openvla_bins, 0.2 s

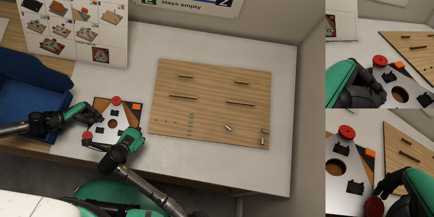R -118 122 1112, 0 30 95, 48 -84 26, 42, tips 15 17 124, 24 75 126, 7 75 125, -10 42 58, -22 41 53. L -237 45 1145, 74 45 49, -36 89 -28, 0, tips 16 -49 122, 17 -56 127, 6 -45 63, -10 -43 56, -22 -42 51. Base. Camera 1146, 0 -31 -95

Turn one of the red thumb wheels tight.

128 128 128 128 128 128 112 128 129 128 128 128 128 128 128 128 128 127 131 127 128 129 128 128 128 128 128 128 0 128 128 128 128 128 128 128 128 128 128 128 128 128 128 128 128 128 128
